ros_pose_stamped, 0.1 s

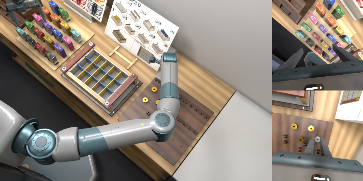R 666 -466 72, 1 -1 -100, 98 -20 1, 23. L 598 306 223, 0 0 -100, 64 -76 0, 128. Camera 45 -619 1379, 36 19 -91, 47 -88 0
right_pose: {position: {x: 0.6664, y: -0.4663, z: 0.0718}, orientation: {x: 0.775, y: 0.631, z: 0.000, w: 0.004}}
right_gripper: {position: 0.0228}
left_pose: {position: {x: 0.5984, y: 0.3061, z: 0.2229}, orientation: {x: 0.939, y: 0.343, z: -0.003, w: 0.000}}
left_gripper: {position: 0.1280}

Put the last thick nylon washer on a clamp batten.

right_pose: {position: {x: 0.6507, y: -0.4072, z: 0.1028}, orientation: {x: 0.776, y: 0.631, z: 0.000, w: 0.000}}
right_gripper: {position: 0.0000}
left_pose: {position: {x: 0.5988, y: 0.3058, z: 0.2228}, orientation: {x: 0.939, y: 0.343, z: -0.003, w: 0.000}}
